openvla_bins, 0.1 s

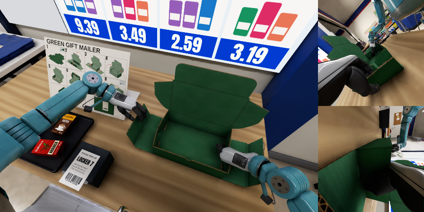R 261 171 604, 19 -4 98, -95 -28 17, 0, tips 15 42 124, 19 53 125, 5 54 124. L -92 53 644, 35 67 66, -90 4 43, 29, tips 15 -25 124, 21 -68 125, 5 -69 126. Base. Head 19 50. Camera 595, 0 -64 -77

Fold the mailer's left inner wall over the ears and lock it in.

128 128 128 128 128 128 1 128 128 128 128 128 128 128 128 128 128 128 128 128 128 128 69 128 127 128 128 131 128 128 130 128 128 128 128 128 128
